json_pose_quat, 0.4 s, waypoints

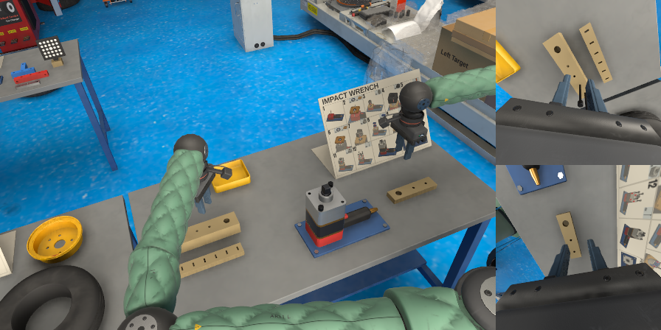R 611 -194 171, 0 0 -100, 98 -19 0, 34. L 771 445 192, 0 0 -100, -60 80 -1, 29. Camera 3 675 1035, 66 -33 -67, -52 -85 -9
{"right": {"position": [0.611, -0.194, 0.171], "rotation": [0.000, -0.771, -0.636, 0.001], "gripper": 0.034}, "left": {"position": [0.771, 0.445, 0.192], "rotation": [0.001, -0.319, 0.948, -0.003], "gripper": 0.029}}

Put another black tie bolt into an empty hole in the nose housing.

{"right": {"position": [0.612, -0.194, 0.171]}, "left": {"position": [0.826, 0.518, 0.177], "rotation": [0.001, -0.530, 0.848, -0.004]}}
